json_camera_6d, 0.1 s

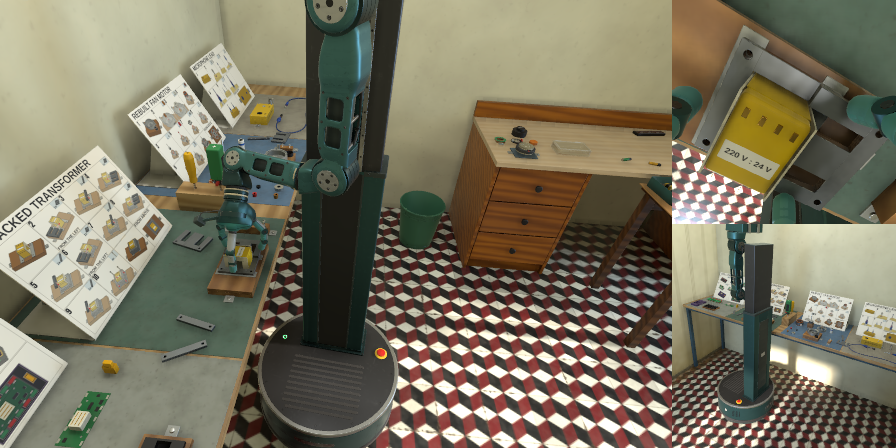R -259 71 1059, -5 81 58, 8 -58 81, 104, tips 0 -69 153, 49 28 153, -49 28 153. Base. Camera 1573, 4 -79 -61
{"arm": {"position": [-0.259, 0.071, 1.059], "rotation": [-0.996, -0.085, 0.035, 0.078, -0.577, 0.813], "gripper": 0.104, "thumb": [0.000, -0.069, 0.153], "index": [0.049, 0.028, 0.153], "middle": [-0.049, 0.028, 0.153]}, "base": [0.000, 0.000, 0.000]}

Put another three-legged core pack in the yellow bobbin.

{"arm": {"position": [-0.260, 0.080, 1.046], "rotation": [-0.996, -0.086, 0.035, 0.078, -0.579, 0.812], "gripper": 0.090, "thumb": [0.000, -0.069, 0.153], "index": [0.032, 0.018, 0.151], "middle": [-0.032, 0.018, 0.151]}, "base": [0.000, 0.000, 0.000]}
